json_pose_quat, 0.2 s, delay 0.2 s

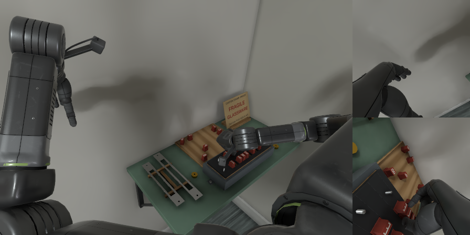R 420 -240 82, 2 -49 -87, 100 0 2, 12, tips 15 28 124, 15 66 125, 7 45 63, -10 43 56, -22 42 51. L 556 287 413, 0 0 -100, -100 0 0, 96, tips 15 12 123, 21 -106 124, 4 -106 125, -13 -107 122, -28 -104 102. Base. Camera 18 349 704, 66 -51 -56, -61 -79 0
{"right": {"position": [0.420, -0.240, 0.082], "rotation": [0.186, 0.685, 0.683, -0.172], "gripper": 0.012, "thumb": [0.015, 0.028, 0.124], "index": [0.015, 0.066, 0.125], "middle": [0.007, 0.045, 0.063], "ring": [-0.010, 0.043, 0.056], "little": [-0.022, 0.042, 0.051]}, "left": {"position": [0.556, 0.287, 0.413], "rotation": [0.000, 0.707, -0.707, 0.001], "gripper": 0.096, "thumb": [0.015, 0.012, 0.123], "index": [0.021, -0.106, 0.124], "middle": [0.004, -0.106, 0.125], "ring": [-0.013, -0.107, 0.122], "little": [-0.028, -0.104, 0.102]}, "base": [0.000, 0.000, 0.000]}

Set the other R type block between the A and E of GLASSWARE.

{"right": {"position": [0.450, -0.232, 0.121], "rotation": [0.143, 0.734, 0.648, -0.147], "gripper": 0.014, "thumb": [0.016, 0.027, 0.124], "index": [0.015, 0.067, 0.125], "middle": [0.006, 0.045, 0.071], "ring": [-0.010, 0.041, 0.062], "little": [-0.021, 0.040, 0.057]}, "left": {"position": [0.555, 0.288, 0.414]}}
